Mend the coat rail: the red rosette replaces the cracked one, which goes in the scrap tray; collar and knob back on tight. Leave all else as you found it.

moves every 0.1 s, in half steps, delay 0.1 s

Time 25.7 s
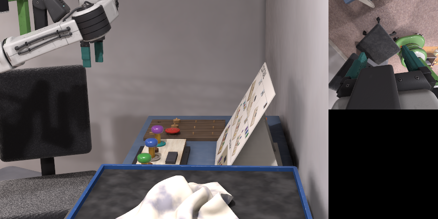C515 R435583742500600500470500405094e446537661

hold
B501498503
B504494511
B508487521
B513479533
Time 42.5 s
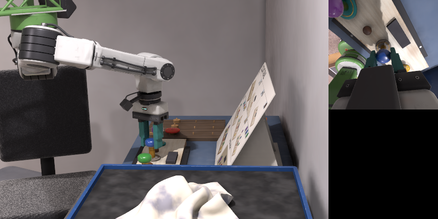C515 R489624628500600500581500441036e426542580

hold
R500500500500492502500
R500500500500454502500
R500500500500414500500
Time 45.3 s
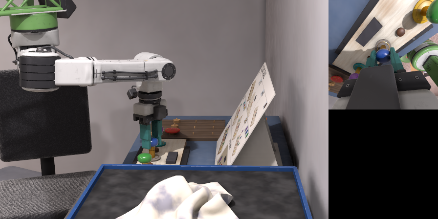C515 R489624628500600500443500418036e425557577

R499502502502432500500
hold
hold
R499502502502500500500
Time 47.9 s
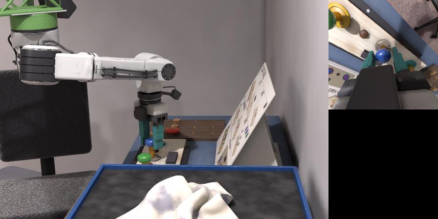C515 R489624628500600500442500581047e425552577

R500500500500612500500
R500500500500612500500
R500500500500612500500
R498498500500612500500
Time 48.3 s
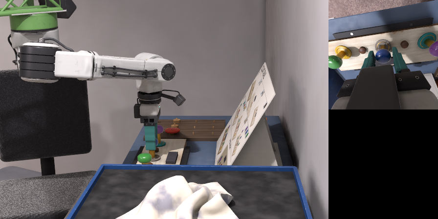C515 R489624628500600500518500598047e425551578

R500498500500612500500
R500500500500612500500
R500500500500612500500
R500500500500612500500
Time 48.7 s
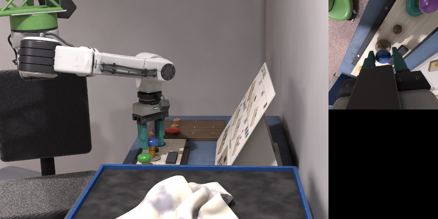C515 R489624628500600500584500555047e425548578

R500500500500610500500
R500498500500610500500e501486504
R500498500500612500500
R498500500500588500500
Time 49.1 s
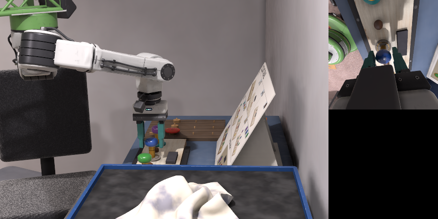C515 R489624628500600500598500478047e426544579

R498500500500546500500
hold
hold
R500498500500498500460
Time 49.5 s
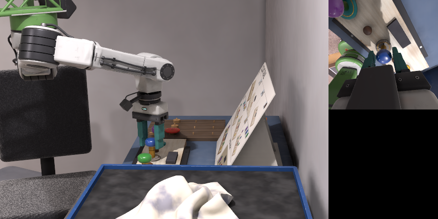C515 R489624628500600500581500441047e426542580

R500498500500498500460
R500500500500500500460
hold
R500500500500500500460
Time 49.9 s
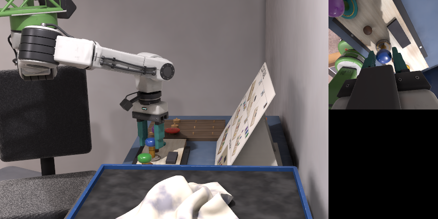C515 R489624628500600500581500442041e426542580

hold
R500500500500476502500
R500500500500432502500
R500500500500400500500
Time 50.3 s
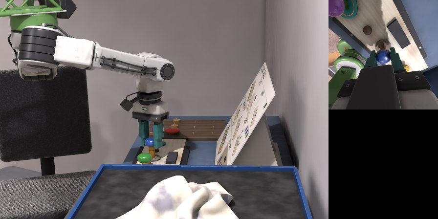C515 R489624628500600500584500446037e426543580

R500500500500390500500
R500500500500390500500e499524494
R500500500500388500500
R500500500500388500500
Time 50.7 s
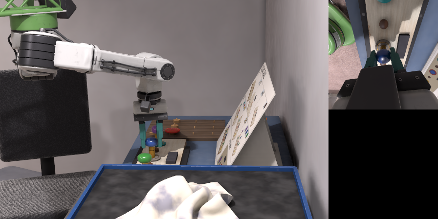C515 R489624628500600500598500518037e425546579

R500500500500388500500
R500500500500388500500
R500500500500388500500
R500500500500388500500
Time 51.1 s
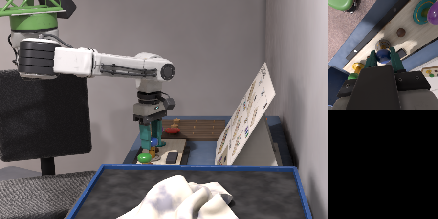C515 R489624628500600500555500584037e425549578

R500500500500388500500
R500500502500388500500
R500500502500388500500
R500500502500388500500
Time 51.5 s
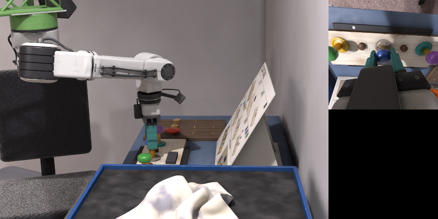C515 R489624628500600500478500598037e425552577

R500500502500388500500
R500500502500388500500
R500500502500388498500e500518498
R500500502500388498500
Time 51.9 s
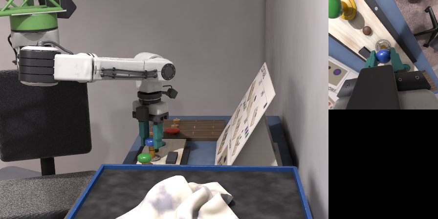C515 R489624628500600500414500552037e425553577

R500500502500388500500
R500500502500388500500
R500500502500388500500
R500500502502386500500
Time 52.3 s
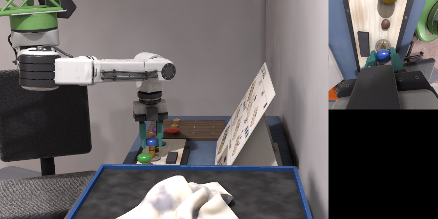C515 R489624628500600500403500474037e425556577

R500500502502386500500
R499500502500388500500
R499502502500388500500
R499502502502412500500
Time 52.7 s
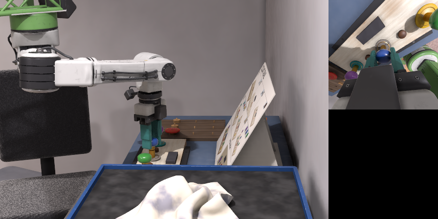C515 R489624628500600500452500412037e425557577

R499502502502454500500
hold
hold
hold
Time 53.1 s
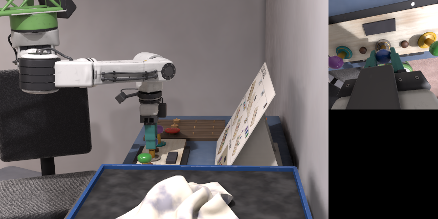C515 R489624628500600500491500400036e425558577

R499502502500502500510
hold
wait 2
R500500500
hold
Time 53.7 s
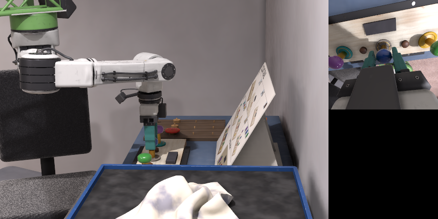C515 R489624629500600500490500400046e425558577

R500500498500524500500
R500500500500566500500
R500500500500600500500
R500498500500610500500
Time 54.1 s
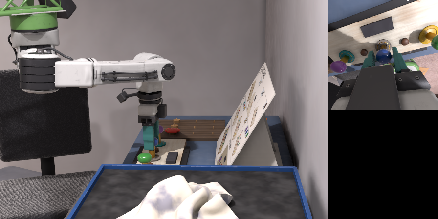C515 R489624628500600500470500405047e425557577

R500498500502612500500e498498500
R500500500502612500500
R500500500500612500500
R500498500500612500500
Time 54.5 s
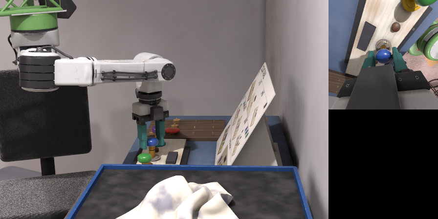C515 R489624628500600501411500455047e425556577

R500498500500612500500
R498500500500612500500e498500499
R500500500500612500500
R500500500500612500500
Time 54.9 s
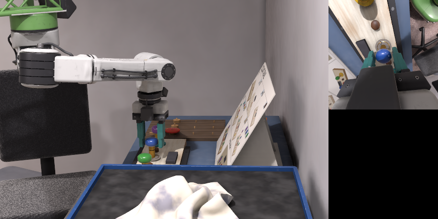C515 R489624628500600500406500534047e425555577

R500500500500612500500
R500500500500612500500
R500500500500612500500
R500498500500612500500
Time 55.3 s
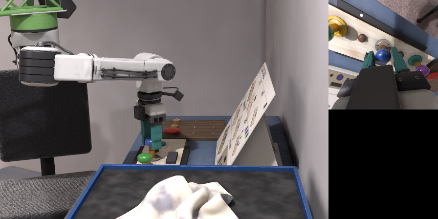C515 R489624628500600500459500591047e425553577

R498498500500610500500
R498500500500610500500
R500500500500612500500
R500500500500612500500
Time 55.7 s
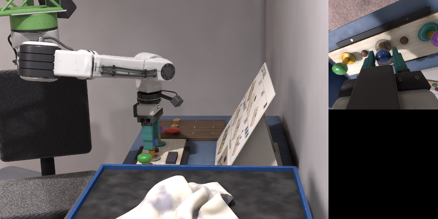C515 R489624628500600500537500593047e425550578

R500500500500612500500
R500500500500612500500
R500498500500612500500
R500498500500612500500
